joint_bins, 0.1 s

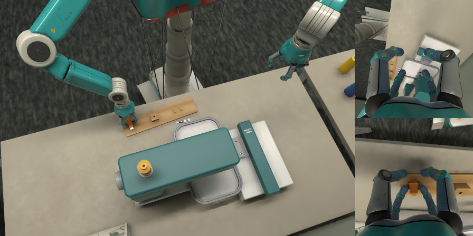R joints 36 71 -92 109 -142 44 -147, 283 -398 27, 13 -2 -99, 77 63 9, 40, tips 0 -26 123, 27 0 123, 0 27 123, -27 0 123. L joints 90 39 -78 85 -83 87 119, 495 115 368, -1 0 -100, 57 82 0, 57, tips 0 35 123, 35 0 123, 0 -35 123, -35 0 123. Torso joints 586. Base. Camera 740 -418 1066, -32 19 -93, 46 89 2

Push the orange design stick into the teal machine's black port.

128 128 128 128 128 128 128 46 128 128 128 128 128 128 128 128 128 128 128 128 128 128 128 128 128 128 128 115 128 128 128 128 128 128 128 128 128 128 128 128 128 128 128 128
